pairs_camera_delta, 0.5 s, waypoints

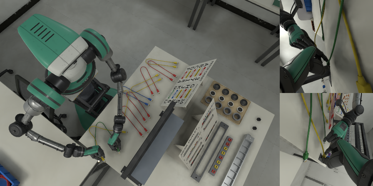R -249 430 1171, 55 76 33, 74 -63 24, 2, tips 16 34 124, 17 58 125, 7 45 63, -11 42 56, -22 42 51. L -152 388 1225, 39 86 32, 87 -46 17, 0, tips 12 -35 123, 17 -57 125, 7 -44 68, -10 -40 61, -21 -40 55. Base. Camera 1310, 0 -36 -93

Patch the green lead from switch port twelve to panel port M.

R: position x=+0 y=+0 z=+0 grip=-2 thumb thumb_x=+2 thumb_y=+17 thumb_z=-6 index index_x=+2 index_y=-16 index_z=-6 middle middle_x=+0 middle_y=+0 middle_z=+0 ring ring_x=+0 ring_y=+0 ring_z=+0 little little_x=+0 little_y=+0 little_z=+0 | L: position x=+0 y=-4 z=-11 rotation rx=+0.1 ry=+0.1 rz=+0.0 grip=-1 thumb thumb_x=+6 thumb_y=-12 thumb_z=-4 index index_x=+1 index_y=+12 index_z=-4 middle middle_x=+0 middle_y=+0 middle_z=-5 ring ring_x=+0 ring_y=-1 ring_z=-3 little little_x=+0 little_y=-1 little_z=-3 | base forward=+0 left=+0 turn_left=+0.0
